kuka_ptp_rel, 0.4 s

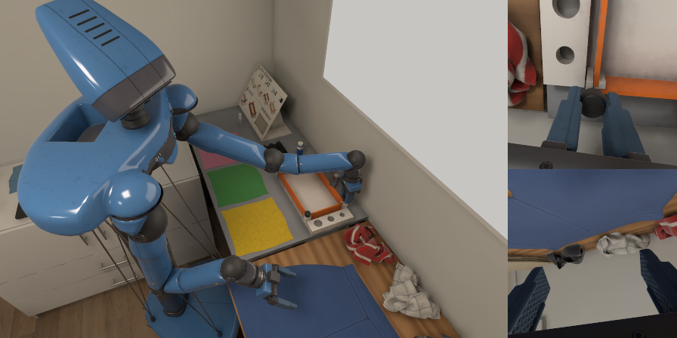R joints 6 -13 142 5 -74 -5, 485 -239 135, 82 0 -57, 0 100 0, 94. L joints -1 58 42 0 -100 20, 728 204 91, 1 0 -100, -33 94 0, 25. Torso joints 667. Base. Camera 434 -691 1133, -8 71 -70, 100 7 -4

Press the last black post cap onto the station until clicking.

L: PTP_REL {A1 0.21, A2 0.50, A3 -1.80, A4 0.15, A5 0.84, A6 -0.16}
L: GRIP(0.0)
